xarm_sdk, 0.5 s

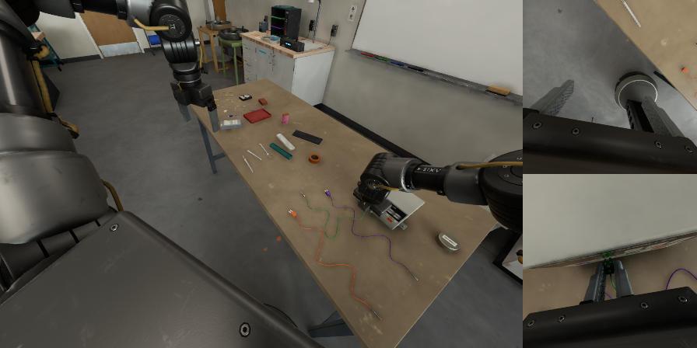R 655 -132 876, 40 -22 -89, -48 -88 1, 15. L 466 464 1166, 0 0 -100, 0 -100 0, 110. Camera 116 41 1482, 59 34 -74, 50 -87 0
right.set_servo_cartesian([655.5, -131.7, 876.4, 179.7, -27.1, -28.2])
right.set_gripper_position(116)
left.set_servo_cartesian([465.9, 464.1, 1166.1, 179.9, -0.1, 0.0])
left.set_gripper_position(850)

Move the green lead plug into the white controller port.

right.set_servo_cartesian([662.0, -134.9, 876.0, 179.9, -28.0, -28.3])
right.set_gripper_position(0)
left.set_servo_cartesian([468.4, 463.4, 1165.3, 180.0, 0.0, 0.1])
